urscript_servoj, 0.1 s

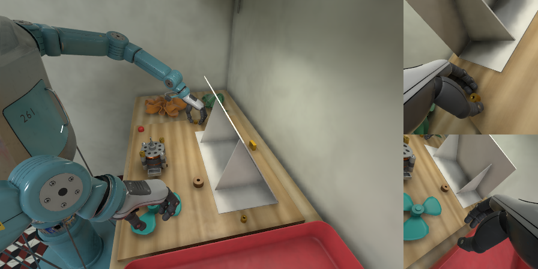R joints 76 83 -80 128 64 -49 29, 429 -308 166, 0 0 -100, 92 39 0, 32, tips 15 23 124, 24 70 125, 6 70 126. L joints 83 41 -106 71 75 -27 20, 617 251 32, 0 0 -100, -92 38 0, 28, tips 15 -25 124, 24 -68 126, 7 -68 126. Torso joints 317. Base. Camera 482 -544 547, 16 79 -60, 98 -20 1
servoj([1.3342, 1.4571, -1.4040, 2.2355, 1.1187, -0.8600, 0.5127]) # right
rq_move(171) # right
set_thumb([0.015, 0.023, 0.124]) # right
set_index([0.024, 0.070, 0.125]) # right
set_middle([0.006, 0.070, 0.126]) # right
servoj([1.4551, 0.7070, -1.8457, 1.2419, 1.3039, -0.4800, 0.3455]) # left
rq_move(181) # left
set_thumb([0.015, -0.025, 0.124]) # left
set_index([0.024, -0.068, 0.126]) # left
set_middle([0.007, -0.068, 0.126]) # left
set_torso([0.317])
set_base([0.000, 0.000, 0.0000])

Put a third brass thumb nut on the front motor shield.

set_thumb([0.015, 0.024, 0.124]) # right
rq_move(201) # left
set_thumb([0.015, -0.027, 0.124]) # left
set_index([0.024, -0.062, 0.126]) # left
set_middle([0.007, -0.062, 0.126]) # left
